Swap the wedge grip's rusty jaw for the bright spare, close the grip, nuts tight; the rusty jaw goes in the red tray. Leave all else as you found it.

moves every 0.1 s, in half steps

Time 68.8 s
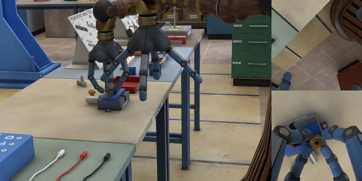C517 R469617651500600499400500493033t500474679i527500679m500526679r473500679e552536715 L505595581500600500522500597195t500610679i646500657m500390679r354500657e582526510

R504500501501600502500e519514475
R503498501501600502500
R501498502501600502500
R504500501500600500500
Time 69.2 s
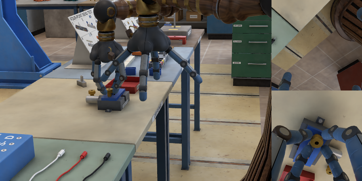C517 R470617651500600500423500564033t500474679i527500679m500526679r473500679e556539709 L505595581500600500522500597195t500610679i646500657m500390679r354500657e582526510

R503498501500600500500
R503498501501600502500e509506482
R503498501501600502500
R503498501501600502500
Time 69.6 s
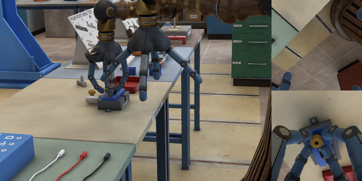C517 R470617651500600500480500598033t500474679i527500679m500526679r473500679e560541704 L505595581500600500522500597195t500610679i646500657m500390679r354500657e582526510

R503498501500594500500
R503498501500558500500
R503500501
hold
